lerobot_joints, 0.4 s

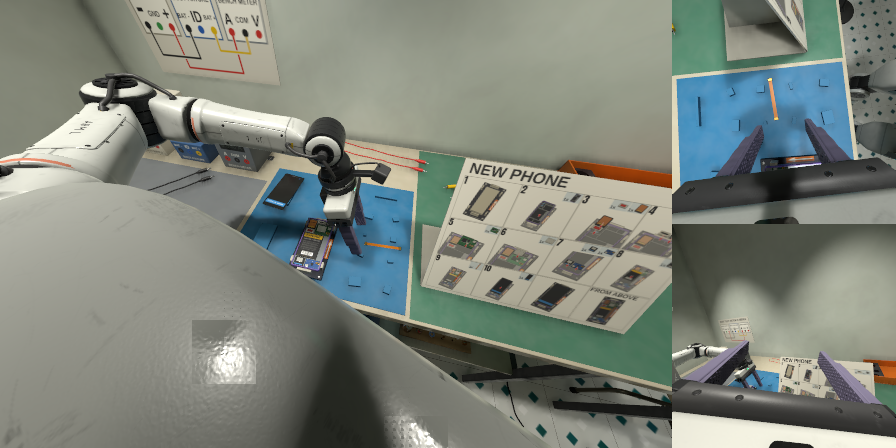R joints 10 47 65 137 -61 84 17, 314 -278 470, 69 72 -7, 67 -67 -31, 128. L joints 77 58 -91 119 -100 67 -5, 414 175 61, 11 -26 -96, -92 -40 0, 77. Torso joints 386. Base. Head 35 53. Camera 130 43 523, 49 34 -80, 58 -82 0
{"right_j1.pos": 9.6, "right_j2.pos": 46.6, "right_j3.pos": 64.6, "right_j4.pos": 137.1, "right_j5.pos": -61.3, "right_j6.pos": 84.3, "right_j7.pos": 17.2, "right_grip.pos": 100, "left_j1.pos": 77.3, "left_j2.pos": 58.2, "left_j3.pos": -90.6, "left_j4.pos": 118.9, "left_j5.pos": -99.7, "left_j6.pos": 66.9, "left_j7.pos": -5.4, "left_grip.pos": 60, "t1.pos": 385.8, "forward.pos": 0.0, "left.pos": 0.0, "turn_left.pos": 0.0, "pan.pos": 35.1, "tilt.pos": 53.5}

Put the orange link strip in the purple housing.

{"right_j1.pos": 9.6, "right_j2.pos": 46.6, "right_j3.pos": 64.6, "right_j4.pos": 137.1, "right_j5.pos": -61.2, "right_j6.pos": 84.3, "right_j7.pos": 17.2, "right_grip.pos": 100, "left_j1.pos": 77.6, "left_j2.pos": 44.2, "left_j3.pos": -90.5, "left_j4.pos": 108.0, "left_j5.pos": -101.5, "left_j6.pos": 69.8, "left_j7.pos": -0.5, "left_grip.pos": 60, "t1.pos": 385.9, "forward.pos": 0.1, "left.pos": 0.1, "turn_left.pos": 0.0, "pan.pos": 35.0, "tilt.pos": 53.4}
